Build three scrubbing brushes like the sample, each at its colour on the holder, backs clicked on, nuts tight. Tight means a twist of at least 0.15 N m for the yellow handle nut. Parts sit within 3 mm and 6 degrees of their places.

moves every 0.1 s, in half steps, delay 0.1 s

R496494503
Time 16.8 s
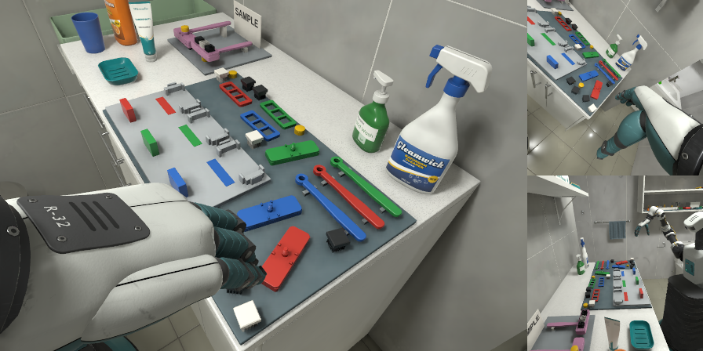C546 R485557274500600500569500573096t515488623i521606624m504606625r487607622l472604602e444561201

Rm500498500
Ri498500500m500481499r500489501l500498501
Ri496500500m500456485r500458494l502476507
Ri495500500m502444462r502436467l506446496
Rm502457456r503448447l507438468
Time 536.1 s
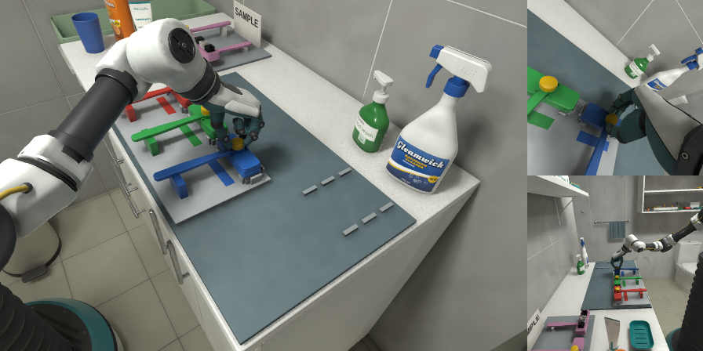C546 R493599371503600496588499548018t515531624i524563625m506564625r490540559l479540554e429569293

hold
R498494499
R498490499r499501498l500501498
R498486499
R497482501
R497480501r500502499
hold
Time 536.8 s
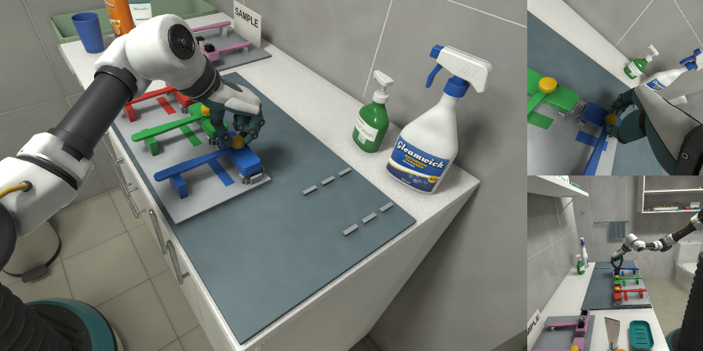C546 R494597370503600496588499548018t515531624i524563625m506564625r490542556l478542551e430568293

R500492500502496501500
R502496501503494504500t500512497
R503496499503492504500t501514496i499494498m500493497
R502496501504492502500t501515495i499493498m499492497
R500496500504492502500t501516495
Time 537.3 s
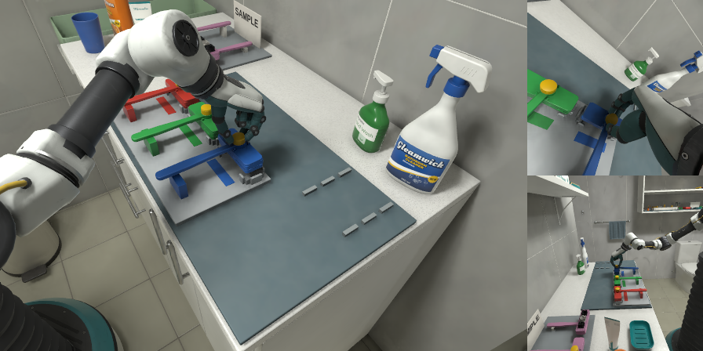C546 R494596371501600497586500551017t515531624i524563625m506564625r490543556l478542551e432566291

R500496500503494504500
R500494500503496504500m500492497
hold
hold
hold
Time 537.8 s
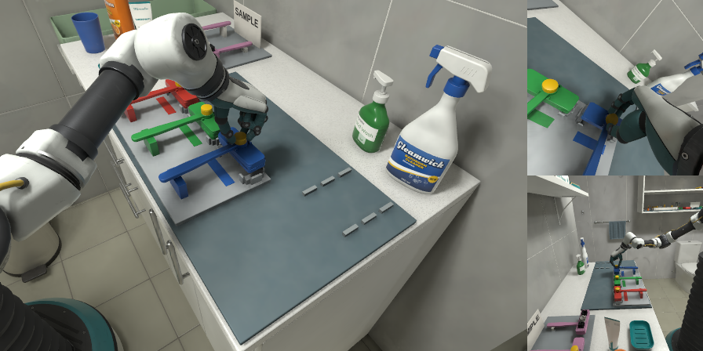C546 R495596371499600500583501555017t515532624i524563625m506564625r490543556l478542551e434563289

R498496499
hold
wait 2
R497504501496504505500
R497512501492508507500
R496516503493506505500
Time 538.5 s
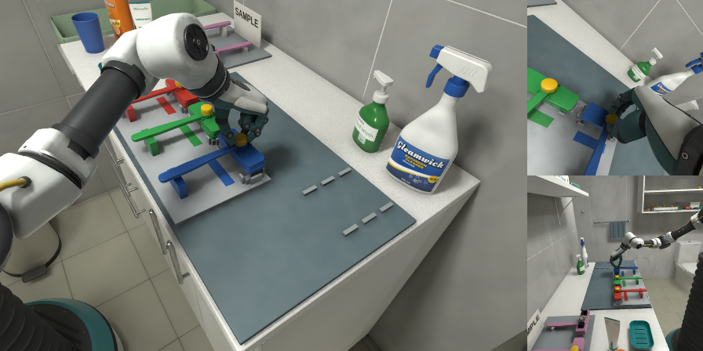C546 R495597371497600498584503554017t515532624i524563625m506564625r490543556l478542551e433564290

R496514503
R496510500
hold
hold
R498498499
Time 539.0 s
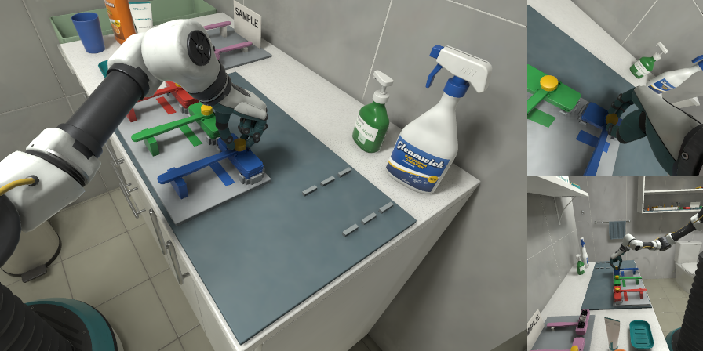C546 R494600371496600496585506552017t515532624i524563625m506564625r490543556l478542551e431566294

hold
Rt501508498i499496499m500496499
Rt500501500i500500501m500500501
Rt500498500i500502500m500502500
Rt500496500i500504500m500504500
Rt500493499i500506499m500506499r500499502l500499501
Rt500493500i500507500m500506500r500496503l501498505
Rt501496500i500504500m500503500r500499505l500499504
Ri499501500r500499504l501498504
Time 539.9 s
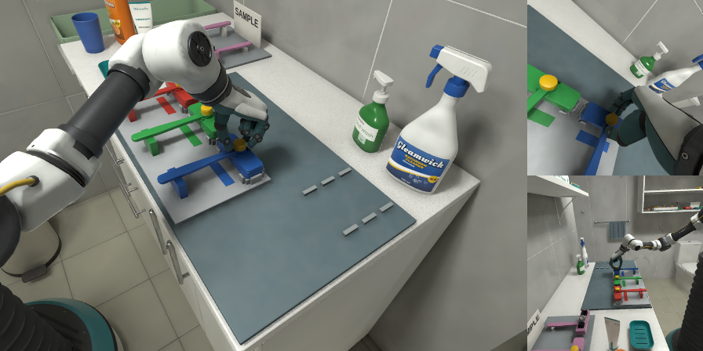C546 R495600371496600496585506552030t514525624i524569625m506570625r490542557l478541552e431566294

Rr500500506l500499504
Rr500499505l501499504
Rr500500504
Rr500500502
Rl500500501
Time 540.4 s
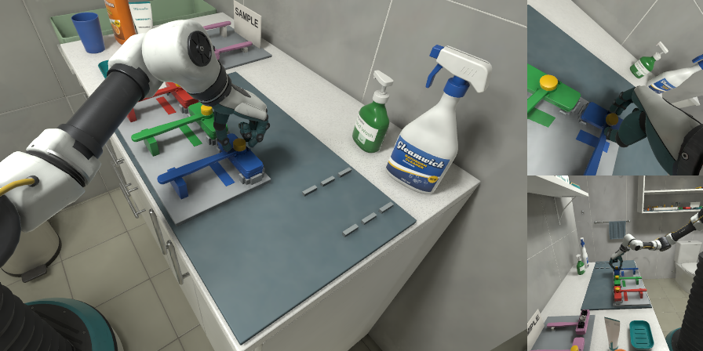C546 R495600371496600496585506552033t515523624i523570625m506571625r490540565l479539559e431566294

hold
R498490499
R498480499
R498472499
R497470501
R497476501
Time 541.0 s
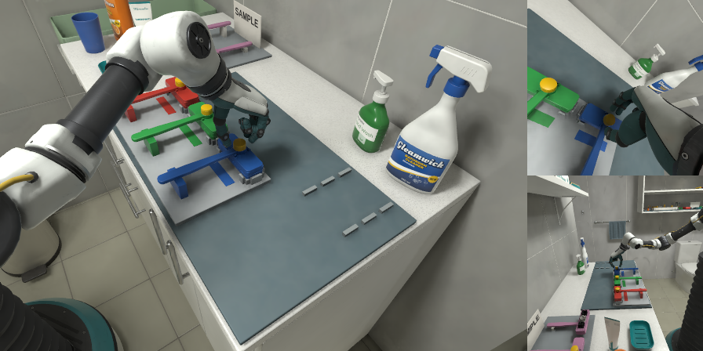C546 R495597371496600496585506552033t515523624i523570625m506571625r490540566l478539559e432565293

hold
hold
hold
R486486502500498500500
R469472505501494498500
R441450511504490497500
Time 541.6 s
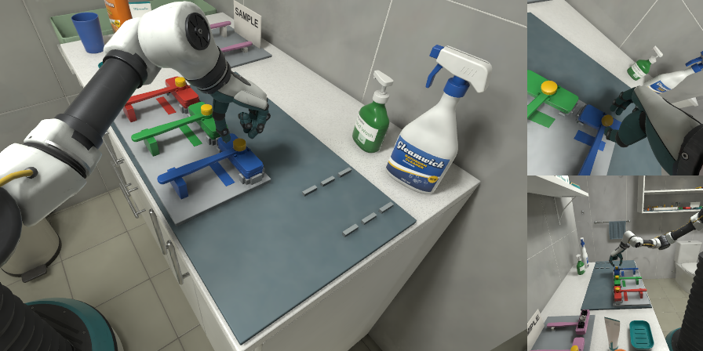C546 R494594371496600496585506553033t515523624i523570625m506571625r490540566l478539559e433564293

R419432516504488495500
R413422518504486495500
R421422515504488495500
R446440511504492497500
R471462506500494500500
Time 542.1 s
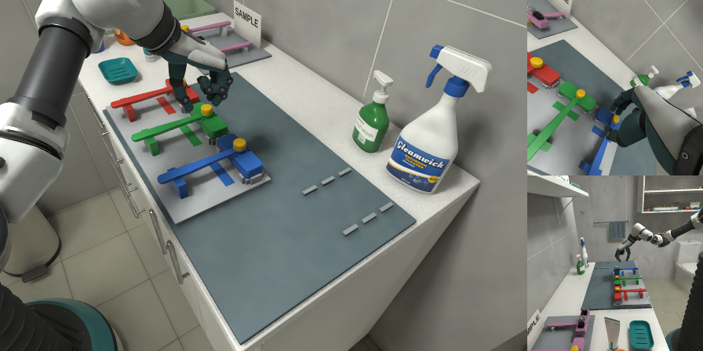C546 R476578375500600499579500561033t515523624i523570625m506571625r490540566l478539559e436560288

R489480504
hold
hold
hold
hold
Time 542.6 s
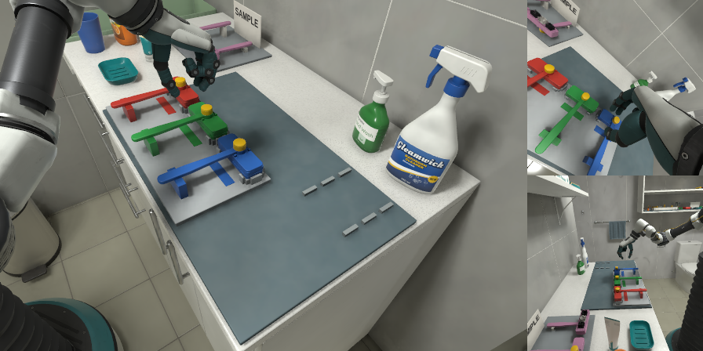C546 R473574375500600499578500563033t515523624i523570625m506571625r490540566l478539559e437558288

hold
hold
R498498504
R497498505
hold
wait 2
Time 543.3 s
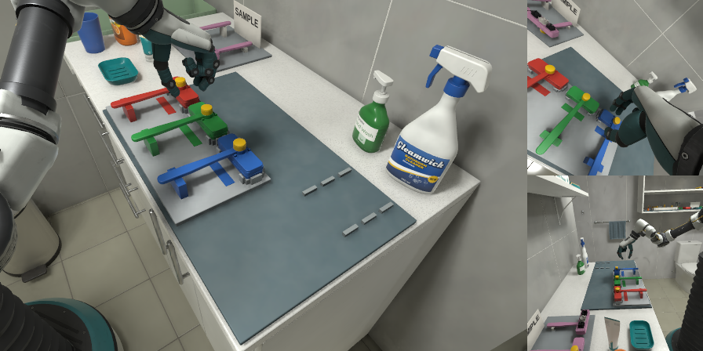C546 R473574376500600499578500563033t515523624i523570625m506571625r490540566l478539559e436560289

hold
hold
hold
hold
hold
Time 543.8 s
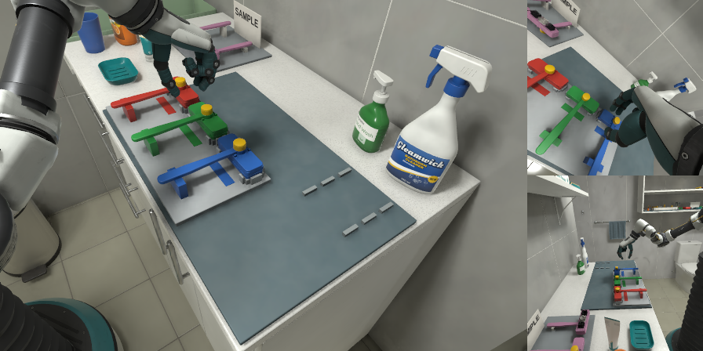C546 R473574376500600499578500563033t515523624i523570625m506571625r490540566l478539559e436560289

hold
hold
hold
hold
hold
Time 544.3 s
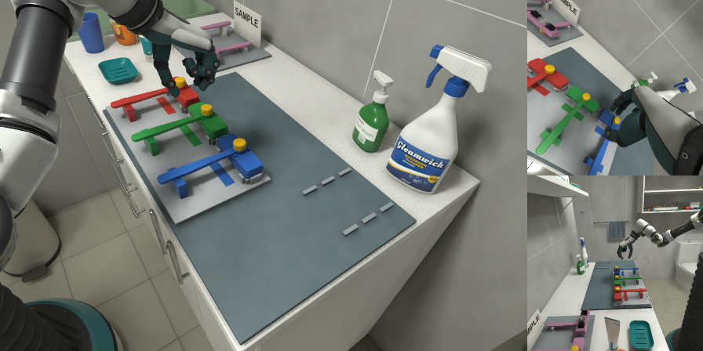C546 R473574376500600499578500563033t515523624i523570625m506571625r490540566l478539559e436560289

done
